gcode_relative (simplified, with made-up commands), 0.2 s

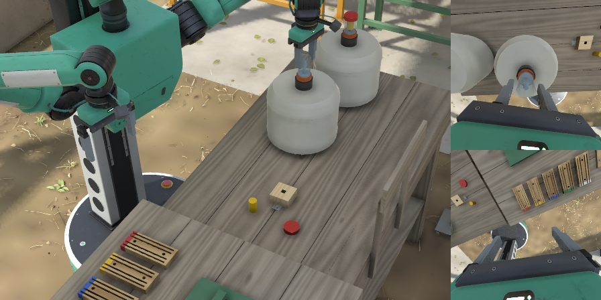R 463 -346 440, 0 0 -100, 0 -100 0, 110. L 451 375 291, 0 0 -100, 1 -100 0, 51. Camera 1512 -997 1455, -54 52 -66, 72 69 -4

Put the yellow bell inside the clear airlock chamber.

T1 G91 G1 X-0.1 Y0.2 Z0.1
T2 G91 G1 X0.4 Y-1.5 Z23.5
